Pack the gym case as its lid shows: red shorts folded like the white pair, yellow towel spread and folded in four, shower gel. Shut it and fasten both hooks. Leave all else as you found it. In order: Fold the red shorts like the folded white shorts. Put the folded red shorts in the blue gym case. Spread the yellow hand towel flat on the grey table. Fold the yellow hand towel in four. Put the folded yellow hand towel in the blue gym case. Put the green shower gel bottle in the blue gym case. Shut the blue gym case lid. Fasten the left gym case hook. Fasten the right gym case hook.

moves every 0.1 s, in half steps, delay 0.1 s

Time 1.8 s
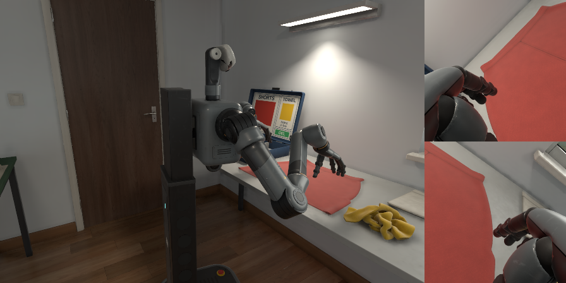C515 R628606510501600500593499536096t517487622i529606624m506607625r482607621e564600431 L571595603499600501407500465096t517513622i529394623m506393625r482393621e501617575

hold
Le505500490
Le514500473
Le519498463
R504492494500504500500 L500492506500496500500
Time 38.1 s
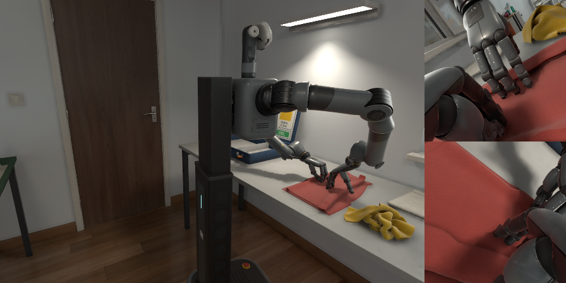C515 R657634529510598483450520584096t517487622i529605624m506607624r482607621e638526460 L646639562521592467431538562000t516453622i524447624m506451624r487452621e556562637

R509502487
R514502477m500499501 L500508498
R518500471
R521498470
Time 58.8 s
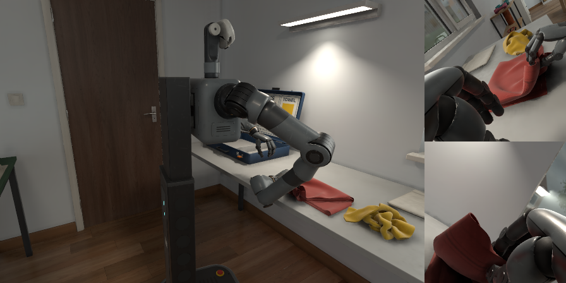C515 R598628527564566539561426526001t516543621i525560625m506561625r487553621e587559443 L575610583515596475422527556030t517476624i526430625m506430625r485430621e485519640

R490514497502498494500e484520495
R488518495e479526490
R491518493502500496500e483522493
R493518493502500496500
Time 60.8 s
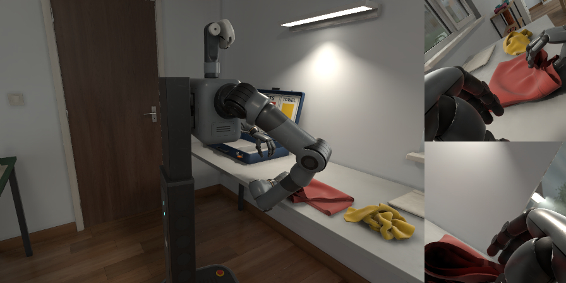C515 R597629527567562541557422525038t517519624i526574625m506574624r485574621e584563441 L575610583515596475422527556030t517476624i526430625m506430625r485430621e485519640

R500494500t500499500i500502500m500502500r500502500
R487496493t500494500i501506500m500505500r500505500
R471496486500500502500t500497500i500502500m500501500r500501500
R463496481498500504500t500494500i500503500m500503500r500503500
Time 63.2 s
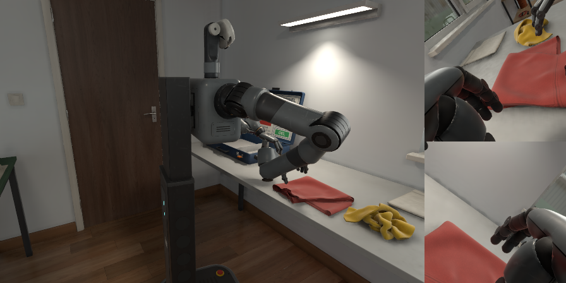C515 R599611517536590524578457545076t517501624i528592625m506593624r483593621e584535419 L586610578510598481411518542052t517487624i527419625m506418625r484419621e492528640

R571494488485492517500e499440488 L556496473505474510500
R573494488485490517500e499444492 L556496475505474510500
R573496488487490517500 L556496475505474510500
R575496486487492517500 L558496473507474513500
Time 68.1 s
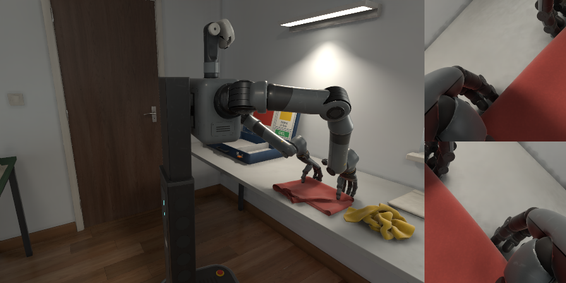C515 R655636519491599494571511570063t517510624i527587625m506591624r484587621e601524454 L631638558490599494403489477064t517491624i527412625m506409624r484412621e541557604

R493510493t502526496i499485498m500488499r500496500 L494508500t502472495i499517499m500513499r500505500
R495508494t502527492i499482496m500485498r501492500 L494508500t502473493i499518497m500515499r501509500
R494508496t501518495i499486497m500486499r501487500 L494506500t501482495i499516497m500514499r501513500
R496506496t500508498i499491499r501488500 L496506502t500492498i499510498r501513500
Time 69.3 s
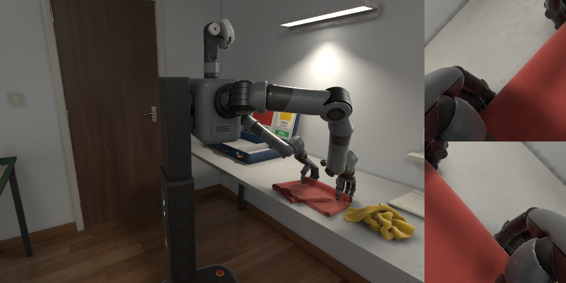C515 R652636516490599494571511570040t517518624i526575625m506575624r485575621e600524451 L628639557490599494403489477040t517482624i526425625m506425625r485426621e540558606

R495508494t500506499i500497499m500499500r500495500 L492508501t501478495i499510498m500505499r500504500
R493508493t501519496i499491498m500497499 L492508501t503469490i499516496m500508498
R495510494t502530491i499484496m500493498r500496500 L494508501t503470489i499516496m500509498r500503500
R496508496t503530490i499484496m500492498 L496508502i499513497m500508498r500504500
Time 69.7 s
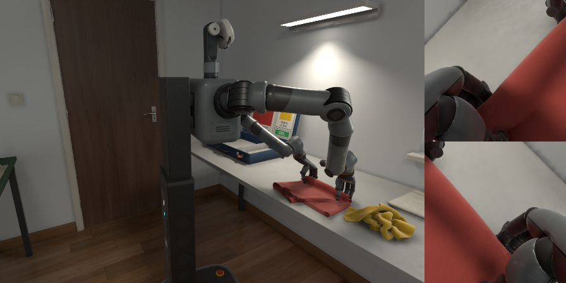C515 R651637515490599494571512570027t517527622i526569624m506572624r485570621e600525450 L626639557489599494403488477012t518462620i525436623m506431623r485430621e539558606

R498508496t502523492i499487497m500492498r500497500 L496506502t502485494r500505500
R499508494t502515495i499488497m500493499r500495500 L494506501t502485494i499512497m500507499r500505500
R497506494i499487496m500493499r500495500 L494508500t502484493i499513496r500505500
R495506494t502514495i499485496m500493499r500495500 L494508500t502483493i499514496m500507498r500505499
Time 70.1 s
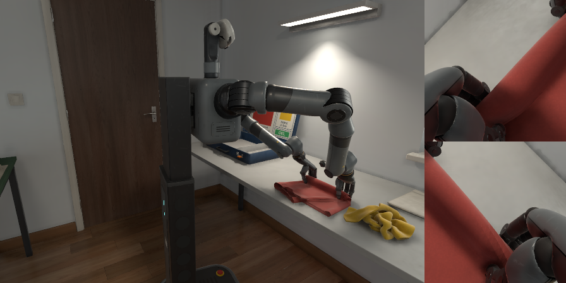C515 R651637515490599494571512570005t518543618i525564623m506565623r486566621e600525449 L626639557490599494403489477006t518458619i525436623m506434623r486433622e539558607

R497508494t502515494i499484495m500492498r500496500 Lt502482493i499515496m500508498r500505499
Rt502516493m500492498r500496500
R498510496i499483495m500492498r500496500 L496510502t502482492i499516495m500508498r500505500
Rt502517492i499483494m500492497 Lt502480491i499517494m500509497
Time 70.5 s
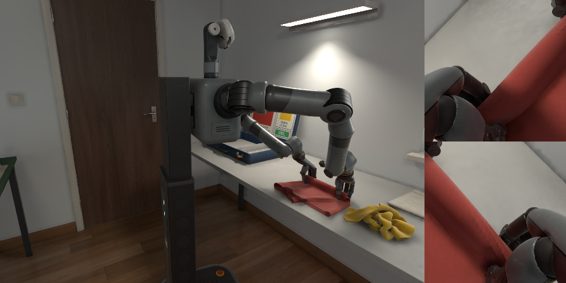C515 R650637515490599494571511570003t518543619i525563624m506563624r486560621e600525448 L625639557490599494403489477006t518458620i525436624m506435624r486436622e539558607

Ri499482494m500491497 Lr500505499
Rt502518492r500498500 L498510502
hold
Ri498482494m500491497r500498500 L498508502
Rt502519491
Ri498481493
R499510494m500491496r500498499
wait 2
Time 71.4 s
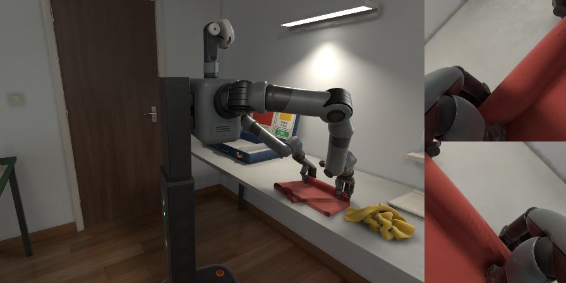C515 R650637515490599494571511570003t518543620i525562625m506562624r486558621e599525448 L625639557490599494403489477005t518458620i525436624m506436624r486437622e539558607

R497484494500500500500 L494484501502500500500
R493458491500500498500m500491496 L492458499502500498500
R491442491500500496500i498481493r500499500 L490442497502500496500
R487440491500500496500t502520491 L484438495502500496500m500508497
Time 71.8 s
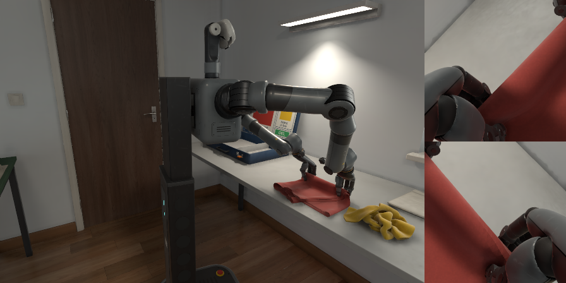C515 R649629513491599495571510570002t518543620i525562625m506562624r487557621e598520443 L624632556491599495403490477005t518458620i525436624m506437624r486438621e538556610

R483440489 L481440492e498474522
R483442489502500498500m500491497r500499500 L481442492502498498500t502480490r500503500
R483444487502500496500t503521490i498480492m500490496 L479444490504500498500
R481444486 L479444490504500498500
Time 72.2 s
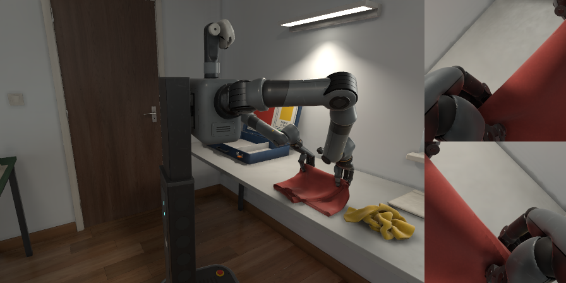C515 R645617512494600496571507570002t518543620i525562625m506562625r487556621e595512435 L620619554494600496403493476005t518458620i525436624m506437624r486439622e537551615

R481442486500500498500r500499500 L479442490502500498500
R481442488500500498500 L479442492502500496500
R479444490502502498500 L478444494e497474516
R479444492502502496500 L478444496502502498500i499518494e497472516
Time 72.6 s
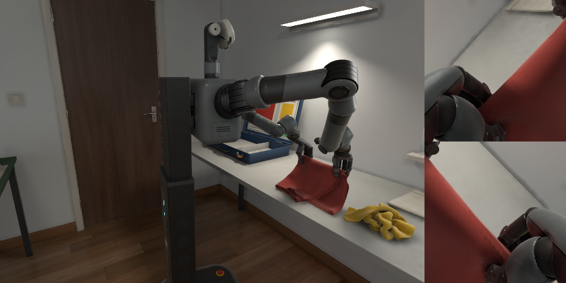C515 R641606510496600497571505570002t518543620i525562625m506561625r487556621e591505431 L616608552496600498403496476005t518458620i525436624m506437624r486439622e536549617

R477444492500502496500e471476467 L476442496502502498500e495474516
R477444492500502498500e469484465 L476442496502502498500e495476516
R477444492500502498500e469488463 L476442496502502498500t502479490m500508497e497476514
R477444492500502498500 L476442498502502498500
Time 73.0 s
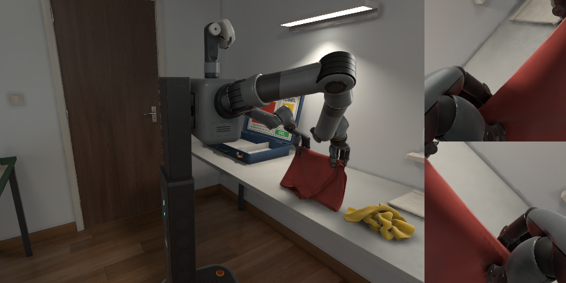C515 R636594509498600499572503569002t518543620i525562625m506561625r487556621e585500423 L611595551498600499403498478005t518458620i525436624m506437624r486439622e535543620

R477442492500502498500 L476444498502502498500
R476444494500504498500 L478444502502502498500m500509497r500503499
R481446508500504498500 L485448517500504500500
R486448523500504498500 L493450534500506500500i498519493
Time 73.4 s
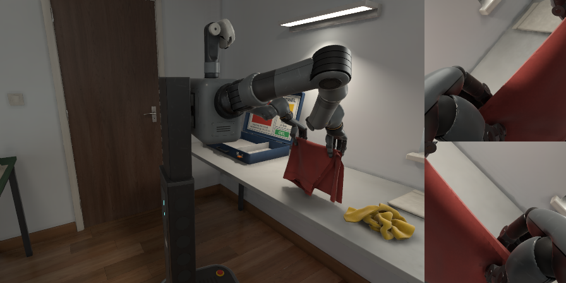C515 R631582508499600500573501568002t518543620i525562625m506561625r487556621e578497417 L607583551500600500402500480004t518457620i525436625m506437624r486440622e534539623

R487452531500506500500 L496452544500506500500
R489454535498508500500 L496452544500506500500t502478490e470462528
R489452535498508500500 L496452544500506500500
R489452533500506500500 L497454542500506500500
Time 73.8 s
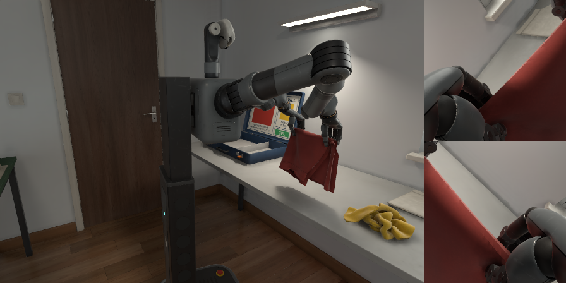C515 R628571516500600500577500564002t518543620i525562625m506561625r487556621e579493419 L606572560500600500401500485004t519457621i525436625m506437624r486440622e526530630

R489454535500506500500 L498456544500506500500
R493456540500506500500e510472529 L500458546500506502500t502478489m500509496r500503499
R494460544498506500500 L504460550500506502500
R496460546498508500500 L506460553500506500500
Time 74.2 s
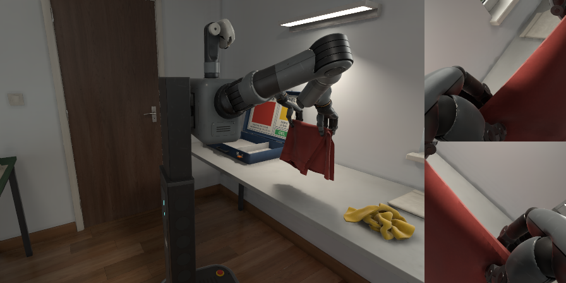C515 R625561525500600499579501561002t518543620i525562625m506561625r487556621e581488426 L606563570499600500401499489004t519457621i525436625m506437624r486440622e519525634

R498460546500508500500 L506462553500506500500
R498464544500506500500 L506466549500506500500
R500476526 L504478528
R499492508 L501490510
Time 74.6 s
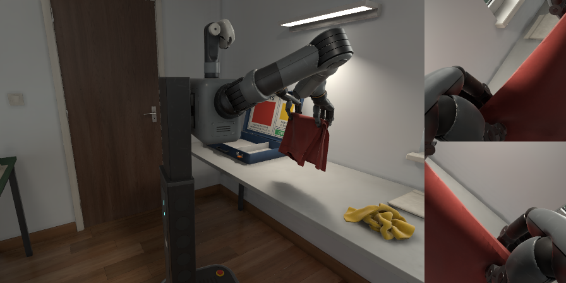C515 R625555534499600499582501558002t518543620i525562625m506562625r487556621e584484433 L607556579499600500400499493004t519457621i525436625m506437624r486440622e514521636

R500498498
hold
hold
hold
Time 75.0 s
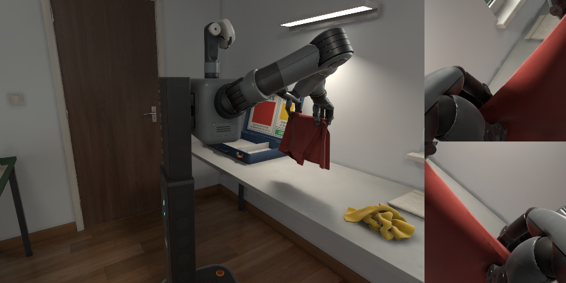C515 R625555534499600499582501558002t518543620i525562625m506562625r487556621e584484433 L607556579499600500400499493004t519457621i525436625m506437624r486440622e514521636

hold
hold
hold
hold
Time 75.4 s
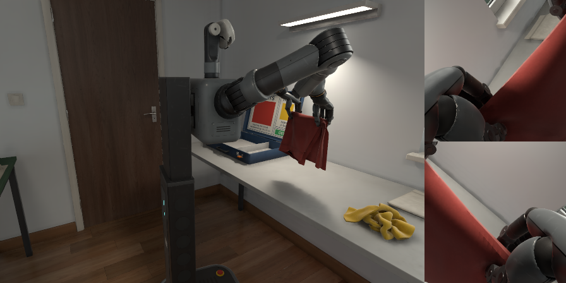C515 R625555534499600499582501558002t518543620i525562625m506562625r487556621e584484433 L607556579499600500400499493004t519457621i525436625m506437624r486440622e514521636

hold
hold
hold
hold
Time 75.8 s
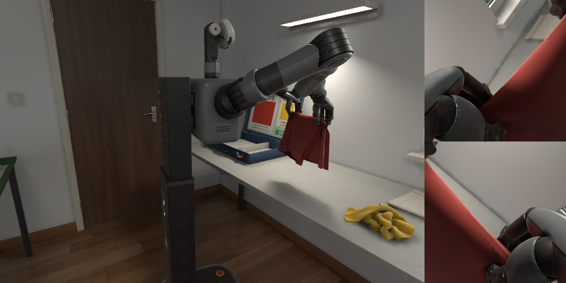C515 R625555534499600499582501558002t518543620i525562625m506562625r487556621e584484433 L607556579499600500400499493004t519457621i525436625m506437624r486440622e514521636

hold
hold
hold
hold
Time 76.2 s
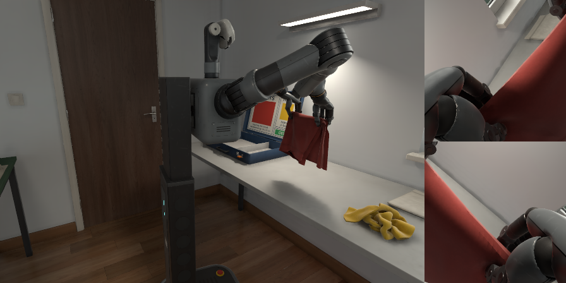C515 R625555534499600499582501558002t518543620i525562625m506562625r487556621e584484433 L607556579499600500400499493004t519457621i525436625m506437624r486440622e514521636

hold
hold
hold
hold
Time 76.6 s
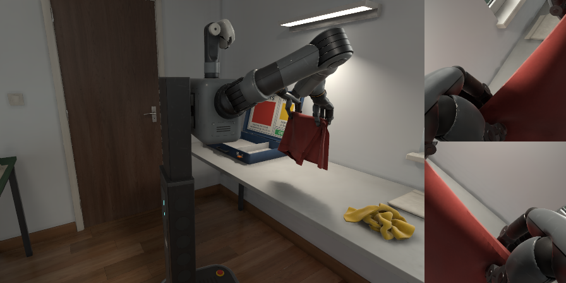C515 R625555534499600499582501558002t518543620i525562625m506562625r487556621e584484433 L607556579499600500400499493004t519457621i525436625m506437624r486440622e514521636

hold
hold
hold
hold
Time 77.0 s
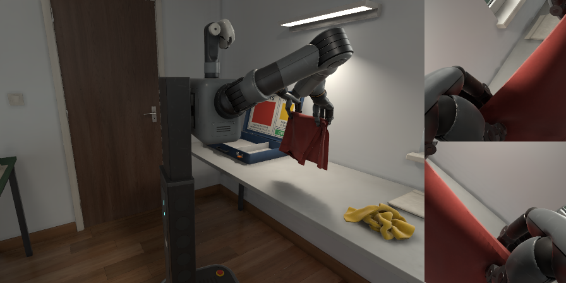C515 R625555534499600499582501558002t518543620i525562625m506562625r487556621e584484433 L607556579499600500400499493004t519457621i525436625m506437624r486440622e514521636

hold
hold
hold
hold
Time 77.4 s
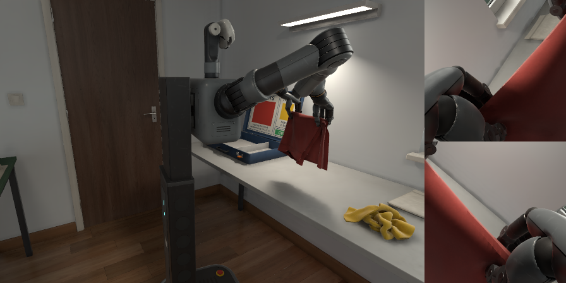C515 R625555534499600499582501558002t518543620i525562625m506562625r487556621e584484433 L607556579499600500400499493004t519457621i525436625m506437624r486440622e514521636

hold
hold
hold
hold
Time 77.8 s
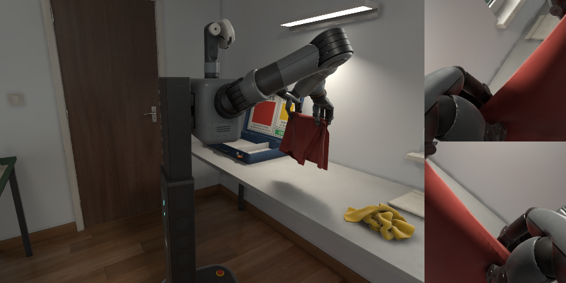C515 R625555534499600499582501558002t518543620i525562625m506562625r487556621e584484433 L607556579499600500400499493004t519457621i525436625m506437624r486440622e514521636

hold
hold
hold
hold
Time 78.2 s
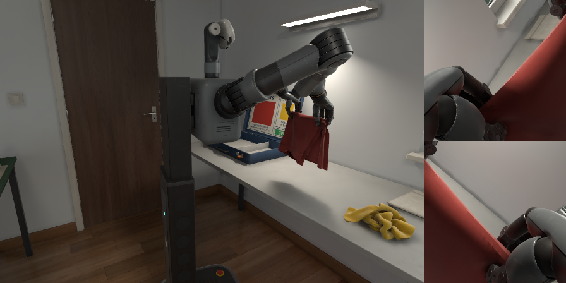C515 R625555534499600499582501558002t518543620i525562625m506562625r487556621e584484433 L607556579499600500400499493004t519457621i525436625m506437624r486440622e514521636

hold
hold
hold
hold
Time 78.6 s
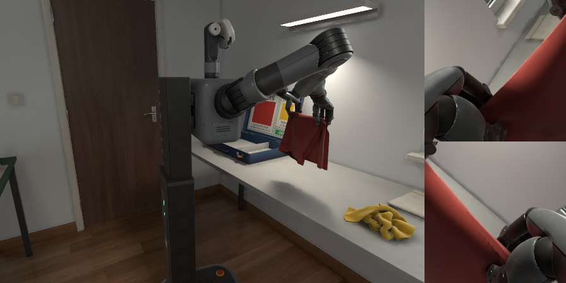C515 R625555534499600499582501558002t518543620i525562625m506562625r487556621e584484433 L607556579499600500400499493004t519457621i525436625m506437624r486440622e514521636

hold
hold
hold
B500500504
B500500510
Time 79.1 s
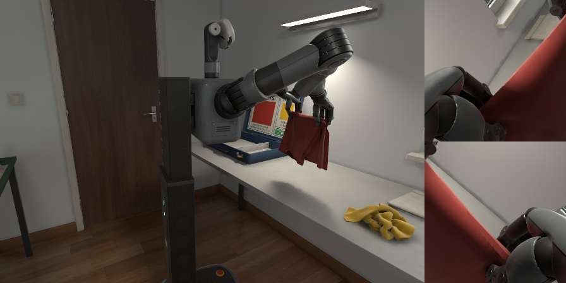C515 R625555534499600499582501558002t518543620i525562625m506562625r487556621e584484433 L607556579499600500400499493004t519457621i525436625m506437624r486440622e514521636

B501500517
B501500524
R500498502 L500500504 B501500530
L498500504 B501500536
